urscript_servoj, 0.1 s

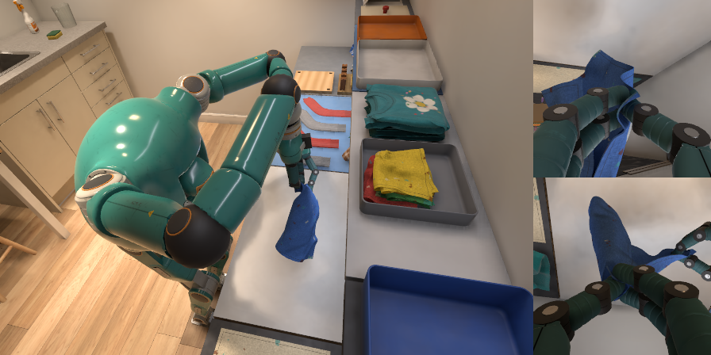R joints 122 53 -66 103 105 -101 -21, 453 -68 356, 13 -1 -99, -17 98 -3, 0, tips 0 -6 144, 12 0 146, -12 4 146. L joints 87 73 -66 132 62 -41 -67, 468 39 218, 41 -64 -65, 89 43 14, 0, tips 0 7 146, 12 -2 147, -12 -1 147. Torso joints 430. Base. Camera 526 -557 877, -20 67 -71, 97 22 -7
servoj([2.1369, 0.9265, -1.1475, 1.7942, 1.8303, -1.7662, -0.3622]) # right
rq_move(255) # right
set_thumb([0.000, -0.006, 0.144]) # right
set_index([0.012, 0.000, 0.146]) # right
set_middle([-0.012, 0.004, 0.146]) # right
servoj([1.5159, 1.2655, -1.1590, 2.2955, 1.0781, -0.7162, -1.1663]) # left
rq_move(255) # left
set_thumb([0.000, 0.007, 0.146]) # left
set_index([0.012, -0.002, 0.147]) # left
set_middle([-0.012, -0.001, 0.147]) # left
set_torso([0.430])
set_base([0.000, 0.000, 0.0000])

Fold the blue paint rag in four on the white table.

servoj([2.1179, 0.9429, -1.1323, 1.8391, 1.8191, -1.7712, -0.4725]) # right
rq_move(254) # right
set_thumb([0.000, 0.020, 0.127]) # right
set_index([0.012, -0.022, 0.132]) # right
set_middle([-0.012, -0.019, 0.133]) # right
servoj([1.5813, 1.2853, -1.1772, 2.3074, 1.1801, -0.7806, -1.2367]) # left
rq_move(254) # left
set_thumb([0.000, -0.023, 0.125]) # left
set_index([0.012, 0.021, 0.132]) # left
set_middle([-0.012, 0.023, 0.132]) # left
